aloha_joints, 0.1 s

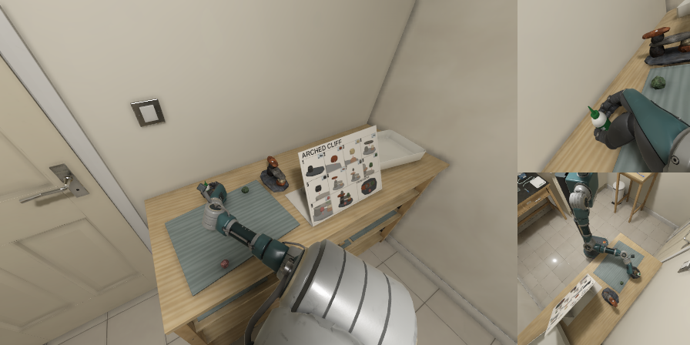R joints 8 26 -3 82 -36 -49 146, 611 -454 45, 90 -10 -43, -12 -99 -3, 25, tips 15 27 124, 24 67 125, 6 68 125, -10 43 56, -22 42 51. Torso joints 762. Base. Head -57 41. Camera 98 -75 671, 41 -63 -66, -84 -54 0
[0.138, 0.448, -0.046, 1.430, -0.634, -0.851, 2.553, 0.26, 0.015, 0.027, 0.124, 0.024, 0.067, 0.125, 0.006, 0.068, 0.125, -0.010, 0.043, 0.056, -0.022, 0.042, 0.051, 0.762, 0.000, 0.000, 0.000, -1.000, 0.720]

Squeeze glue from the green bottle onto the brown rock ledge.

[0.141, 0.441, -0.045, 1.410, -0.651, -0.836, 2.568, 0.11, 0.016, 0.042, 0.120, 0.023, 0.059, 0.123, 0.006, 0.060, 0.123, -0.011, 0.043, 0.056, -0.021, 0.041, 0.051, 0.762, 0.000, 0.000, 0.000, -0.998, 0.720]
